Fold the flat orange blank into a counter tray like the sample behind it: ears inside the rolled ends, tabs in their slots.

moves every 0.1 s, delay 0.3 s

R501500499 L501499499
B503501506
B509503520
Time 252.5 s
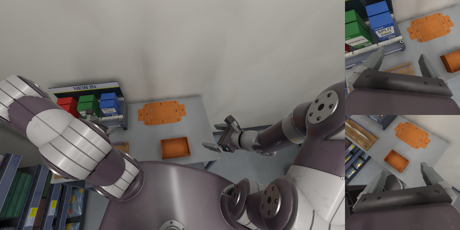C558 R544655318449574544560494580094e566546275 L417673343512573567594514468094e423564295

R500499501 L500500501 B518507537
B525510551
B529512560
R499501504 B529512562
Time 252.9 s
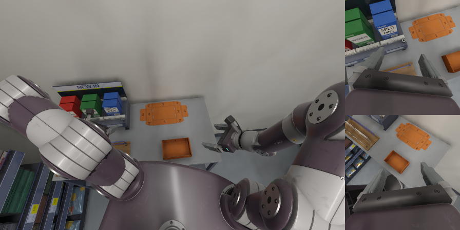C558 R543655319449573544560494580094e565546277 L417673344512573568594514468094e423564297

B527510556
B520508543
B512505527
hold
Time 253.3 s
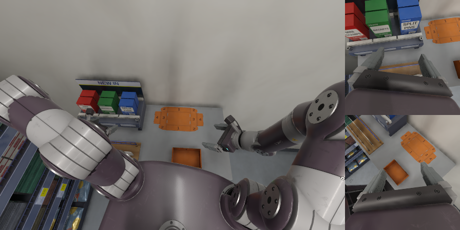C559 R544656318449574544560494580094e567546271 L417674343512573567594514468094e424564294

hold
hold
hold
L500500502
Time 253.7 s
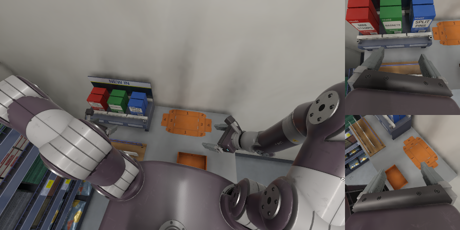C559 R544655317449574544560494580094e566546274 L417674342512573567594514468094e424564294

hold
hold
hold
hold
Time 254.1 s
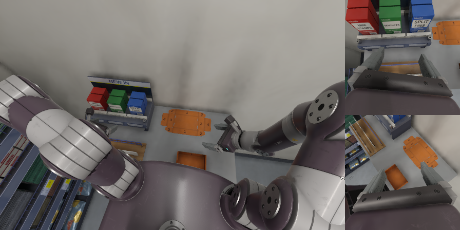C558 R544656318449574544560494580094e566546275 L417673343512573567594514468094e423564295

R499501505502490497497 L511497504500505500492
R496503513505478494493 L522496511499510501480
R495505521507470491500 L532495518498514501500
R495506526509465488495 L540494522498518501487
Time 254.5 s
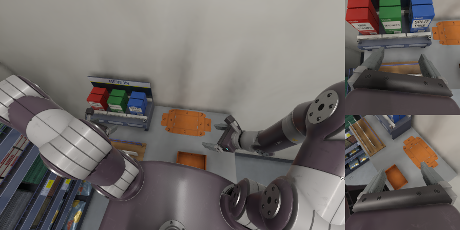C558 R543656319448574542555492583092e566547277 L418673344514573567593514465085e424564297

R495507530511462485500 L546492525499521503500
R496509532512463483495 L548491525500523504487
R496510532512465482500 L549491525502523504500
R496511533512466481496 L550492525502523503487
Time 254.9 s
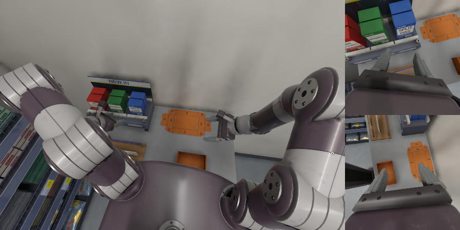C558 R541658328444579526512477597082e566549285 L432671352526575560583515446061e429562301

R497514533513469481500 L549493526503523504500
R497517532513472482495 L549494526504522504487
R498521530512474482500 L549495527504520504500
R499525527511475482496 L548498526504519504478
